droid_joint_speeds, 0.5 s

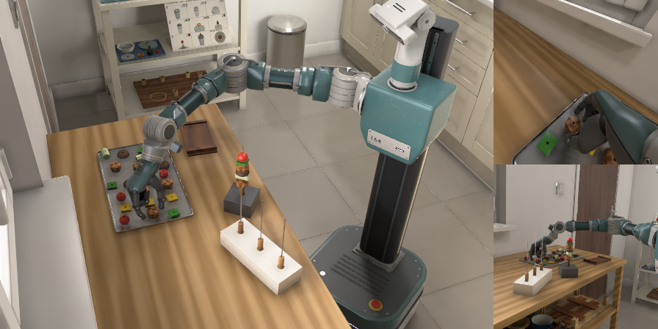R joints 94 64 -101 70 104 -44 17, 658 -392 784, 3 35 -94, 99 -16 -2, 27, tips 15 18 124, 15 76 125, 6 44 74, -10 40 66, -21 39 60. Torso joints 492. Base. Camera 1335 469 1820, -61 -48 -63, -63 78 2

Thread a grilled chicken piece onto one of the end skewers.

[0.00, -0.01, -0.05, -0.01, 0.04, 0.06, -0.02, 0.72, 0.000, 0.000, 0.000, 0.000, 0.000, 0.002, 0.000, 0.000, 0.000, 0.000, 0.000, 0.000, 0.000, 0.000, 0.000, 0.001, 0.000, 0.000, 0.000]
